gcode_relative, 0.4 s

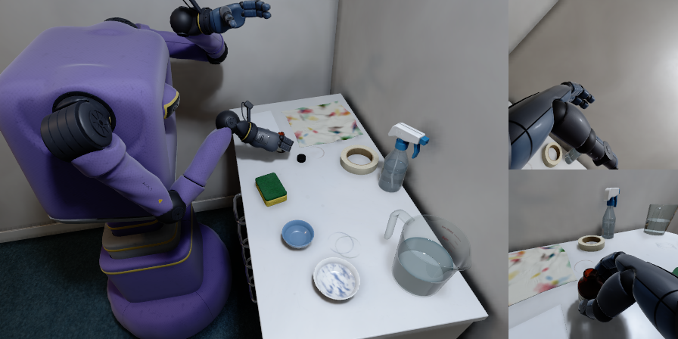R 543 -30 40, 44 47 -77, 72 -69 -1, 33, tips 17 17 106, 26 65 107, 7 65 107. L 479 -8 429, 48 -88 2, -87 -48 -4, 83, tips 17 11 104, 26 -92 107, 7 -92 107. Camera 401 -821 692, 4 73 -69, 99 -14 -8

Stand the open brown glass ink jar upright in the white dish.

T1 G91 G1 X-1.5 Y-29.7 Z32.4 A0.1 B0.1 C-6.5 S19.0
T1 M100 (thumb) -1.2 -10.2 3.1
T1 M100 (index) 0.0 7.2 3.2
T1 M100 (middle) 0.0 3.2 1.2
T2 G91 G1 X0.1 Y0.3 Z0.0
